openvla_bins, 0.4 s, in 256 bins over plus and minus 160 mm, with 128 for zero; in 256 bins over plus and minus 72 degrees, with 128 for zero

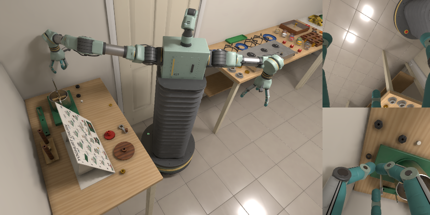R -682 -273 1401, -8 62 78, 30 76 -58, 32, tips 0 -10 146, 6 4 144, -48 27 146. L 579 -71 1250, -7 68 73, -100 -3 -7, 142, tips 0 82 147, 71 -41 147, -71 -41 147. Base. Camera 1113, 7 -68 -73

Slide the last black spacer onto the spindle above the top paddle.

124 170 177 129 142 147 66 128 128 128 130 129 130 125 130 129 128 128 128 128 128 128 255 128 128 128 128 128 128 128 128 128 128 128 128
